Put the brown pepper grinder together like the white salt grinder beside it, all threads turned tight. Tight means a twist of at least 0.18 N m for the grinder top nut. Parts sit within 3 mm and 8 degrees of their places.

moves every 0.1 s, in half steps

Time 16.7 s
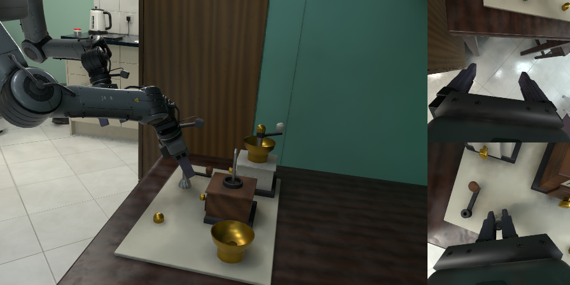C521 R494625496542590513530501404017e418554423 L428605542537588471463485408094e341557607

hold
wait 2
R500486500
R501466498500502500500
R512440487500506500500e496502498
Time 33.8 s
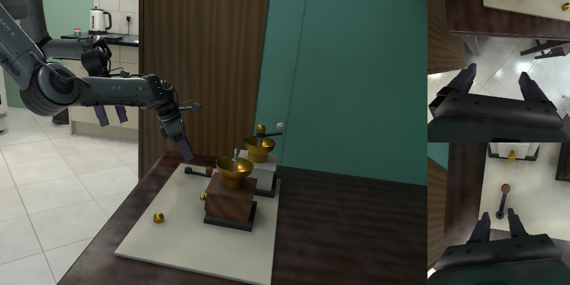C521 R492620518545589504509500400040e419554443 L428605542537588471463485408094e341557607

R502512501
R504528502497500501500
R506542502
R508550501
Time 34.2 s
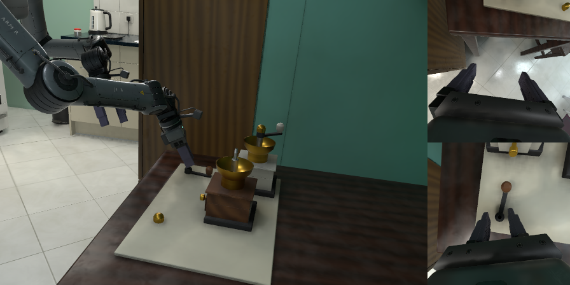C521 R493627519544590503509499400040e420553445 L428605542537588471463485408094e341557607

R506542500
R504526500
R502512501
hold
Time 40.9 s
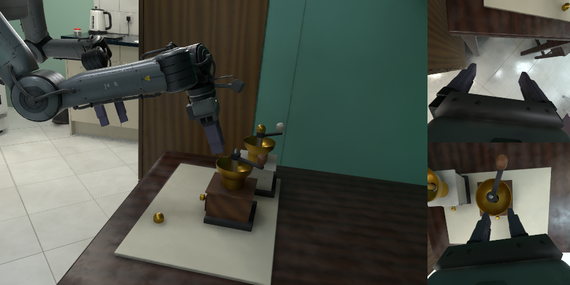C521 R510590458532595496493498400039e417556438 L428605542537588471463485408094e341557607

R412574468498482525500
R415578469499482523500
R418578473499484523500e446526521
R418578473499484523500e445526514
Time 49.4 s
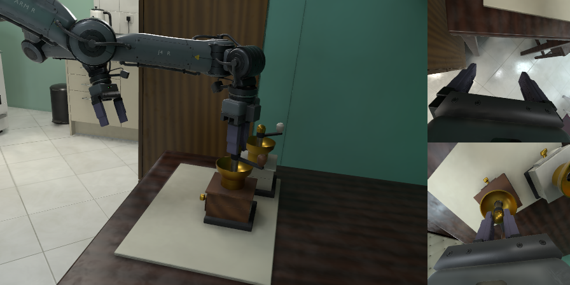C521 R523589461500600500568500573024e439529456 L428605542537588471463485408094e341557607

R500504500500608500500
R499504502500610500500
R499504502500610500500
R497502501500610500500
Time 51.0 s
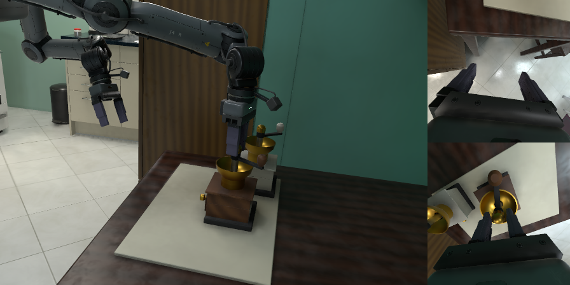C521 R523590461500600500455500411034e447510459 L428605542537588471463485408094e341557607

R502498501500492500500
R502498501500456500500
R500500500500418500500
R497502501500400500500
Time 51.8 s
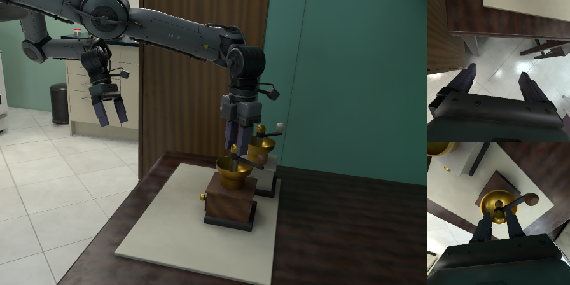C521 R523589461499600500568501427033e445513460 L428605542537588471463485408094e341557607

R500500500501398498500
R500500500500396500500
R500502500500396500500
R500500500502398501500e490528494
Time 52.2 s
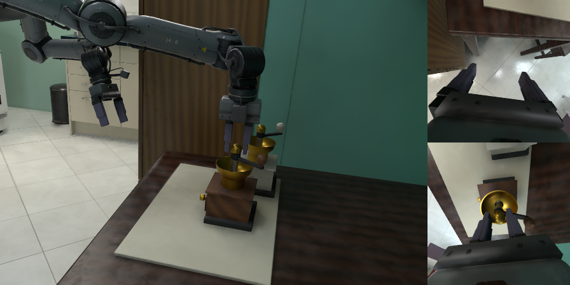C521 R523589461500600500600500496033e444518460 L428605542537588471463485408094e341557607

R498500499502398501500
R499500497500398500500
R500500500501396498500
R502502501501396498500
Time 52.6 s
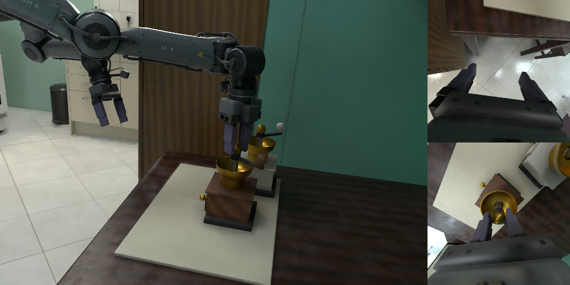C521 R523589461500600500573500568033e441525458 L428605542537588471463485408094e341557607

R500502500500398500500
R500500500500398500500
R500500500502398501500
R500500500502398501500
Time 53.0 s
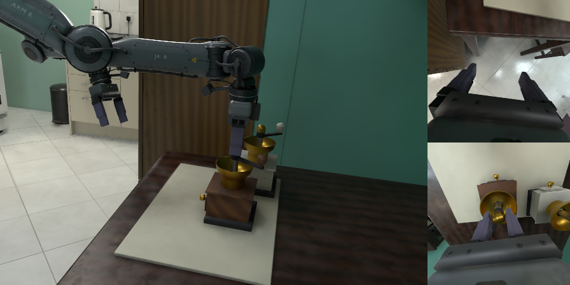C521 R523589461499600500504500600033e438532453 L428605542537588471463485408094e341557607

R500500500501398498500
R501500498501398498500
R500502500502398501500
R500500500502398501500
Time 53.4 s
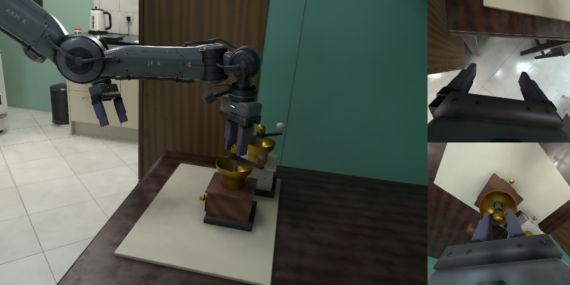C521 R523590461499600500432499573033e435537450 L428605542537588471463485408094e341557607

R500500500501398498500
R500500500501398498500
R500500500502398501500
R502500501502398501500
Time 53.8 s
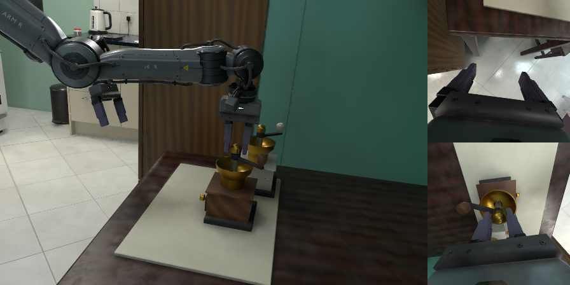C521 R523590461499600500401499514033e434539448 L428605542537588471463485408094e341557607

R502500501501398498500
R500500500501398498500
R498500499500396500500
R500500500500396500500
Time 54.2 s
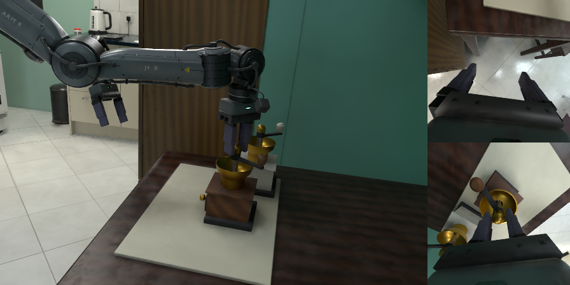C521 R523589461500600500427500432033e435538447 L428605542537588471463485408094e341557607

R500500500502406501500e508492497
R500498500502442501500
hold
R500500500500498500500
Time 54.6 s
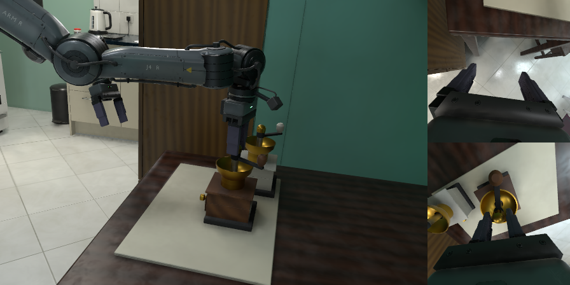C521 R523589461499600500456500410033e436537446 L428605542537588471463485408094e341557607

R500502500500500500467
hold
hold
hold
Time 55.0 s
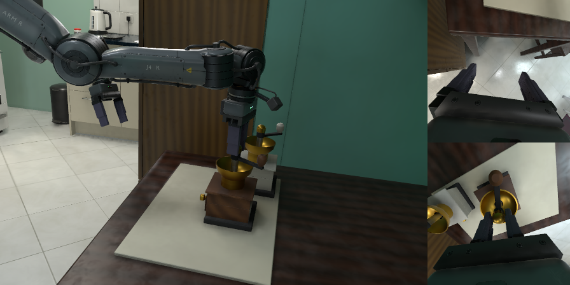C521 R523589461499600500456500410025e436537446 L428605542537588471463485408094e341557607

hold
hold
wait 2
R500500500500546500500
R500500500500590500500
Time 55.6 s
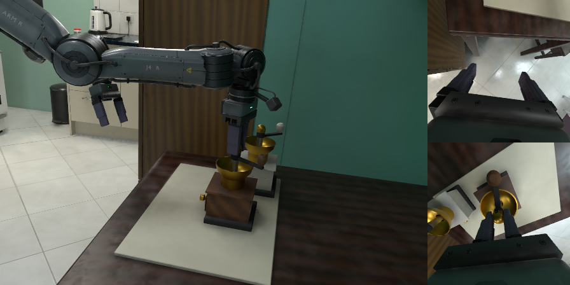C521 R523589461499600500444500417024e435538446 L428605542537588471463485408094e341557607

R500500500500604500500
R500500500500606500500
R500500500499604502500
R500500500499604502500
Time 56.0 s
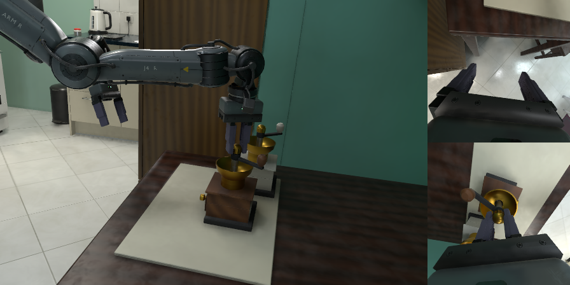C521 R523590461500600501402500482024e434540448 L428605542537588471463485408094e341557607

R498500499499606502500
R498500499499606502500
R498500499499604502500
R498500499499604502500
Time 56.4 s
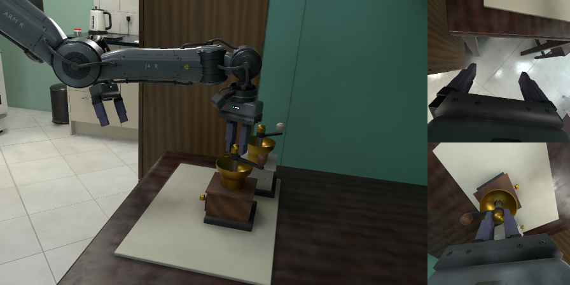C521 R523590461500600501419500559024e434539449 L428605542537588471463485408094e341557607

R498500499499604502500e512480513
R498500499499604502500
R496500498499606502500
R496500500501606503500
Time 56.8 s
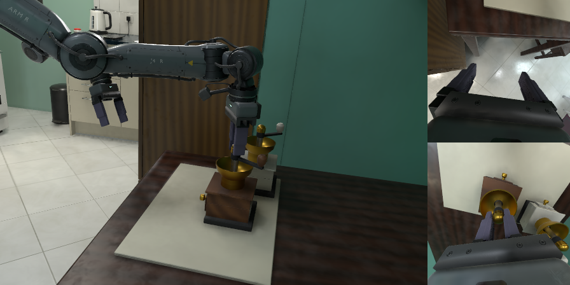C521 R523590461501600500486500599024e436535452 L428605542537588471463485408094e341557607

R497500501501606503500
R497500501501604503500
R497500501501604503500
R497500501501604503500
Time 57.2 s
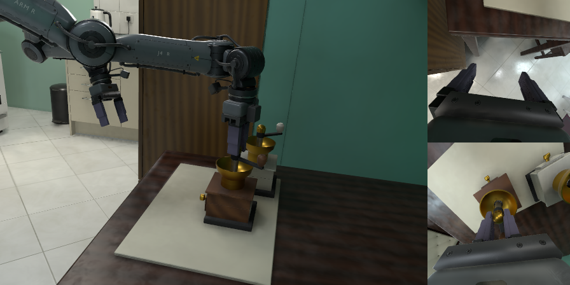C521 R523590461501600500562500578024e439528456 L428605542537588471463485408094e341557607

R497500501501604503500
R497500501501604503500
R497500503501606503500
R497500503501606503500
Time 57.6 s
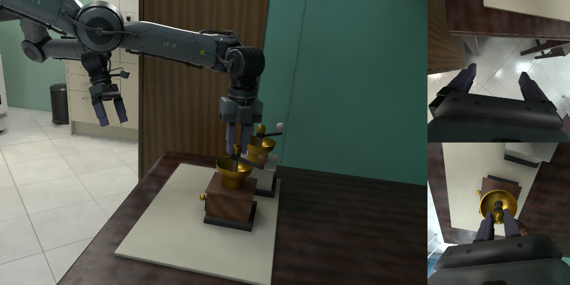C521 R523590460500600500600500510024e443520459 L428605542537588471463485408094e341557607

R498500504501604503500
R499500502501604503500
R499500502502606501500
R499500502500606500500
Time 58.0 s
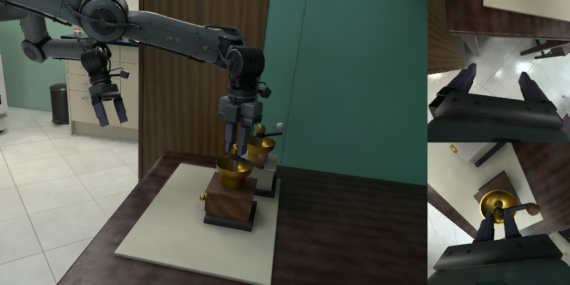C521 R523590460500600500576500435024e445515460 L428605542537588471463485408094e341557607

R499500502500604500500
R499500502500604500500
R501500503500606500500
R501500503500606500500e503490497
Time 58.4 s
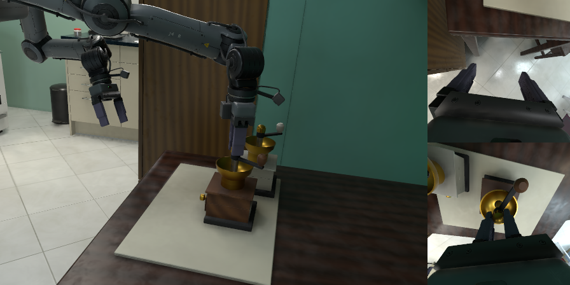C521 R523590461500600500507500400024e446511460 L428605542537588471463485408094e341557607

R500500500500606500500e499504497
R500500500500598500510e498506499
R500500500500562500509
hold
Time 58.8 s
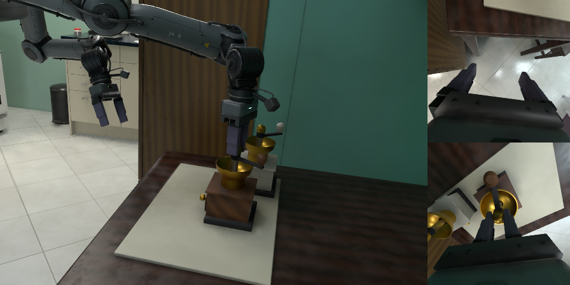C521 R523590461500600500444500417024e446511460 L428605542537588471463485408094e341557607

hold
hold
hold
R500500500500494500500
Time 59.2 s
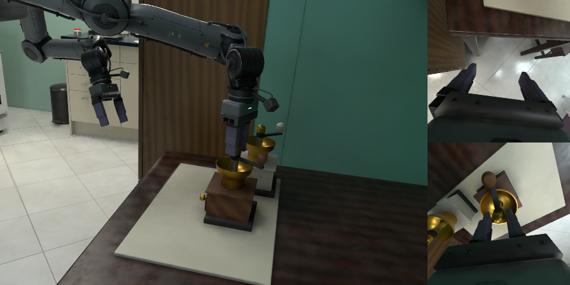C521 R523590461500600500443500418033e446511460 L428605542537588471463485408094e341557607

R500500500502458501500
R500500500502418501500
R501500498500400500500e495516502
R500500500500396500500
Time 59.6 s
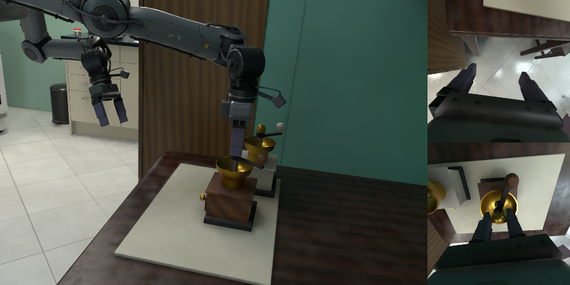C521 R523590461499600500501500400033e446513460 L428605542537588471463485408094e341557607

R499500502500396500500
R500500500501396498500
R500500500501398498500
R500502500500398500500e491526496
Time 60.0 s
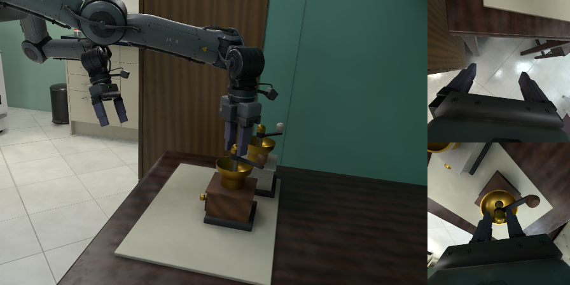C521 R523590461500600500571500430033e444517460 L428605542537588471463485408094e341557607

R500500500500396500500
R498500499502396501500
R501500498502398501500
R501500498500398500500e485536485
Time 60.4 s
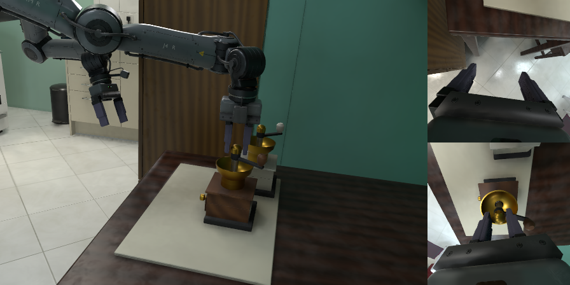C521 R523590461499600500600501501033e442523458 L428605542537588471463485408094e341557607

R500500500501398498500
R500502500501398498500
R500502500500398500500
R500500500500398500500
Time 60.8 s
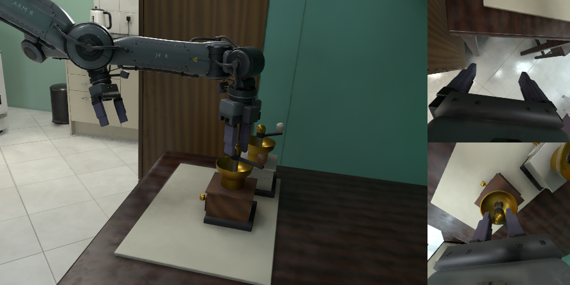C521 R523590461500600500570500571033e438531454 L428605542537588471463485408094e341556607

R500500500502396501500
R500500500502398501500
R501500498503398499500
R500500500501398498500
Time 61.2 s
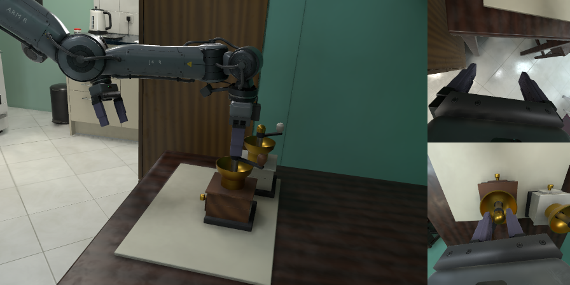C521 R523590461499600501499499600033e435537451 L428605542537588471463485408094e341556607

R500500500500398500500
R500500500500398500500
R500500500503398499500
R500500500502398501500
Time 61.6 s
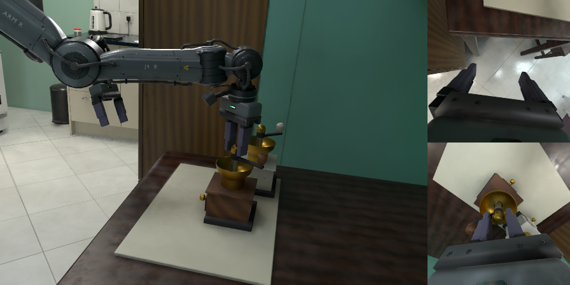C521 R523590461499600501428499570033e433539448 L428605542537588471463485408094e341556607

R500500500500398500500
R502500501501398498500
R500500500503398499500
R500500500502398501500
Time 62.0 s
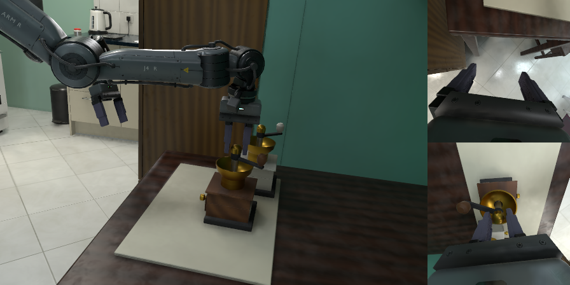C521 R523590461499600501400499499033e434539447 L428605542537588471463485408094e341556607

R502500501500398500500
R500500500500398500500
R500500500501398498500e511488494
R500500500503404499500
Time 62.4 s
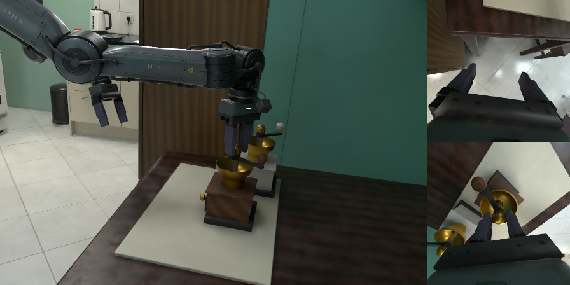C521 R523590461500600500430500429033e437536445 L428605542537588471463485408094e341557607

R500500500502442501500
R500498500500480500500
hold
R499500502500500500467
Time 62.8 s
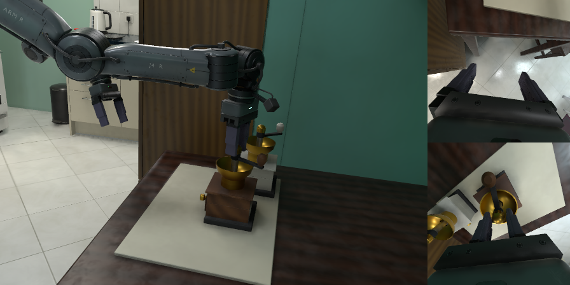C521 R523590461500600500443500418033e438534444 L428605542537588471463485408094e341557607

hold
hold
hold
hold
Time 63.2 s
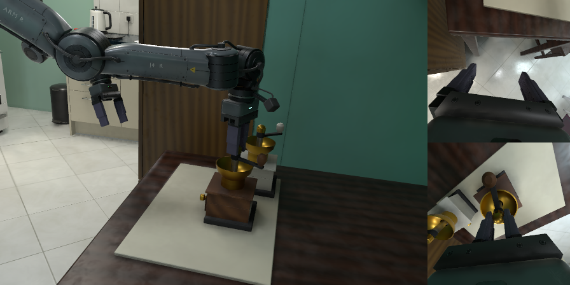C521 R523590461500600500443500418025e438534444 L428605542537588471463485408094e341557607

hold
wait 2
R500502500500546500500
R500502500500592500500
R500502500499608502500
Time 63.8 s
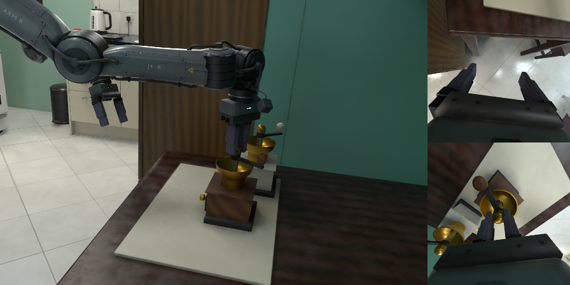C521 R523590461500600501419500441024e436536445 L428605542537588471463485408094e341557607

R500502500499610502500
R498502499499610502500
R498502499499608502500
R498502499499608502500
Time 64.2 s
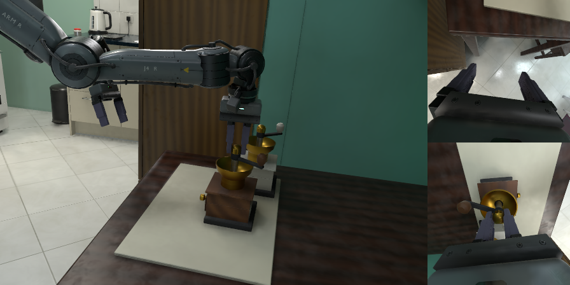C521 R523590461500600501402500520024e434539447 L428605542537588471463485408094e341557607

R498502499499608502500
R498502499499608502500
R498502499499608502500
R498502499501608503500
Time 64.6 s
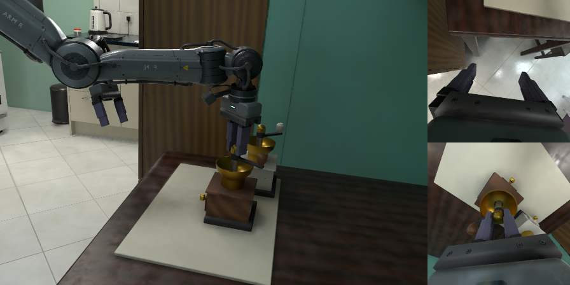C521 R523590461500600500448500586024e433540449 L428605542537588471463485408094e341557607

R497502501501608503500
R497502501501608503500e514480514
R497502501501606503500
R497502501501608503500
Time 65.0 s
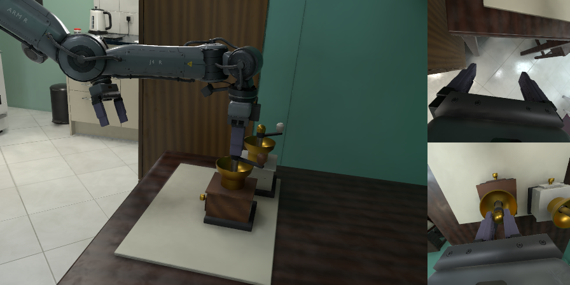C521 R523590461500600500528500596024e435536451 L428605542537588471463485408094e341557607

R497502501501608503500
R497502501501608503500
R497500501501606503500
R497500501499606502500
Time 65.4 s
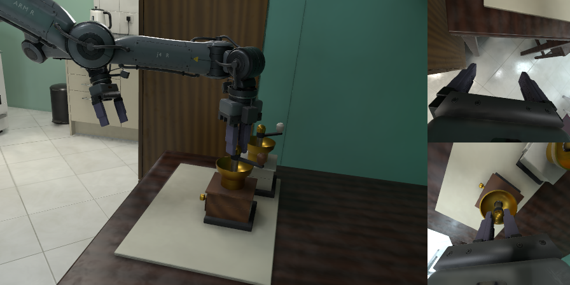C521 R523590461500600500589500545024e439530455 L428605542537588471463485408094e341557607

R499500502499608502500
R499500502499608502500
R499502502499608502500
R499502502502606501500
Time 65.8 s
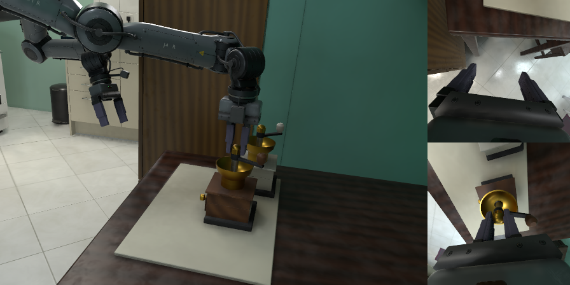C521 R523590461500600500594500465024e443521459 L428605542537588471463485408094e341557607

R499502502500608500500
R499500502499608502500
R499500502500608500500
R499500502500608500500
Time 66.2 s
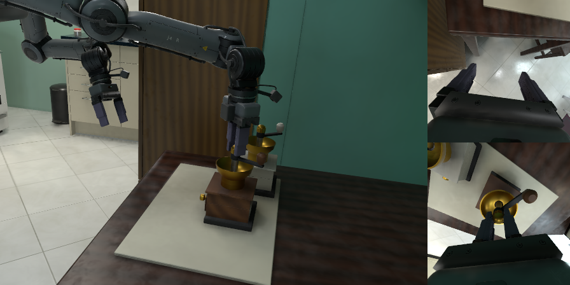C521 R523590461500600500538500408024e445515460 L428605542537588471463485408094e341557607

R499500502500608500500
R500500500500608500500
R500500500500602500500
R500500500500566500500
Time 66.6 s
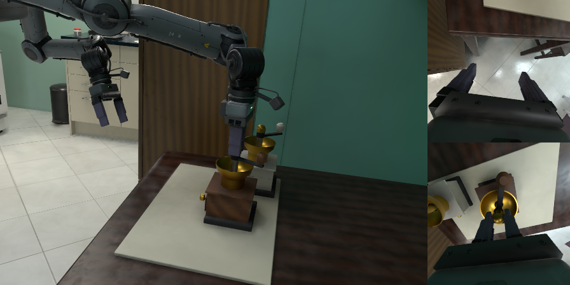C521 R523590461500600500470500405026e446511460 L428605542537588471463485408094e341557607

R500500500500526500500
hold
hold
R500500500500502500513
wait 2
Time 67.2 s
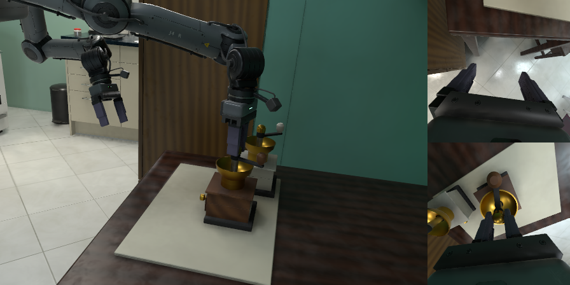C521 R523590461500600500452500412026e446510459 L428605542537588471463485408094e341557607

hold
hold
hold
R500498500
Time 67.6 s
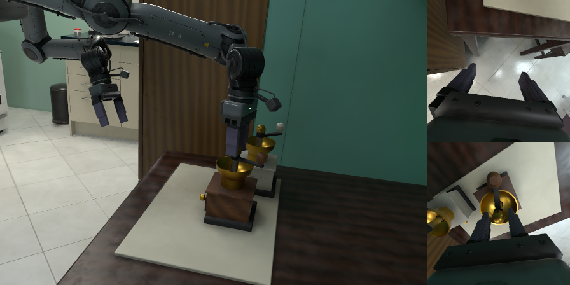C521 R523590461500600500452500413039e446510459 L428605542537588471463485408094e341557607

R500484500
R500470500
R498468499501498498500
R493472497502500496500e494512510
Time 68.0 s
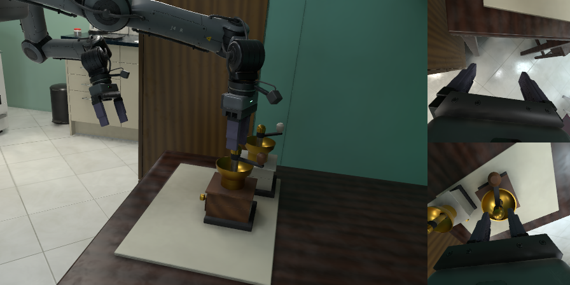C521 R523585461501600500452501412039e447509460 L428605542537588471463485408094e341557607

R493476486500504496500e487540501
R493478491500502496500e481562488
R494476498500500494500e480570470
R492476503e481568451
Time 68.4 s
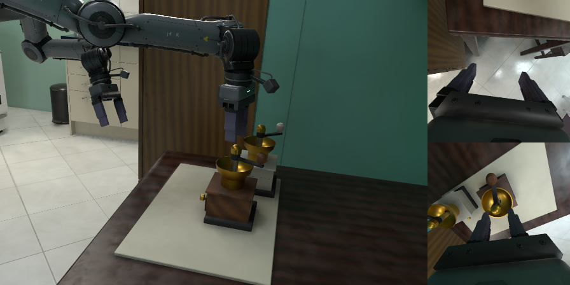C521 R521579459505600501451503413039e443521458 L428605542536588471463485408094e341557607

R481482503502498494500e478570428
R470490500502498490500e466582410
R460496498503498486500e449588410
R456496497504498484500e444578425
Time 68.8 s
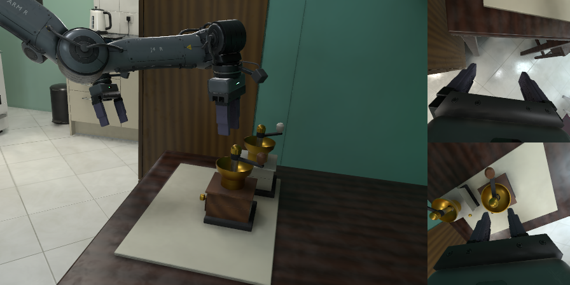C521 R516576460513599502452508412039e435538441 L428605542537588470463485408094e341557607

R454490492504500480500e441566433
R444484490504502474500e429564430
R441484491505500472500e427558440
R455490494504498480500e444542462
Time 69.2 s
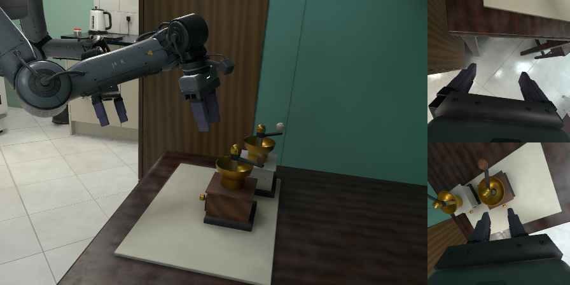C521 R504573458531595505455519413039e421552426 L428605542536588470463485408094e341557607

R476492496503500488500e467522480
R492496499
hold
hold
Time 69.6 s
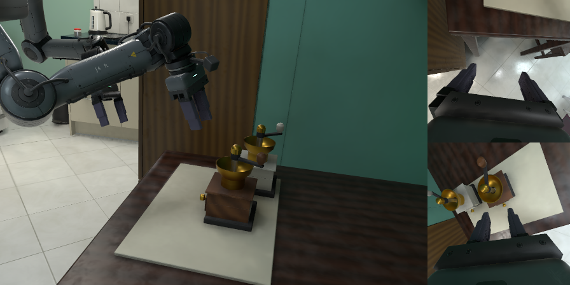C521 R501572458536593506456523413039e416555424 L428605542537588471463485408094e341557607

hold
hold
hold
hold
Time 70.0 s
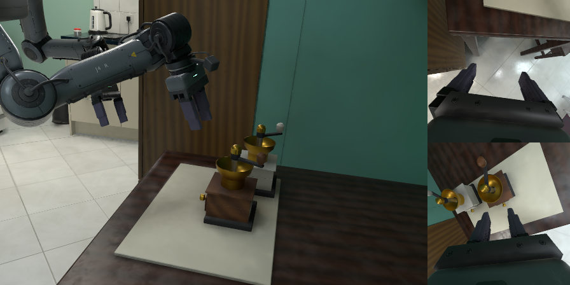C521 R501572458536593506456523413039e417555424 L428605542537588471463485408094e341557607

hold
hold
hold
hold
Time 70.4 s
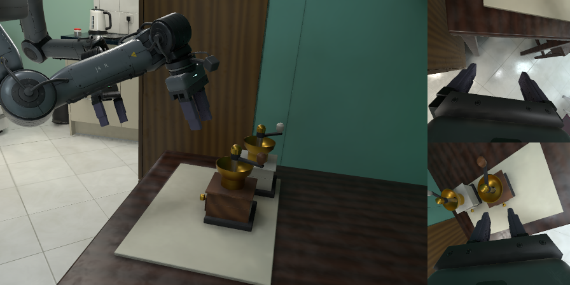C521 R501572458536593506456523413039e417555424 L428605542537588471463485408094e341557607

done
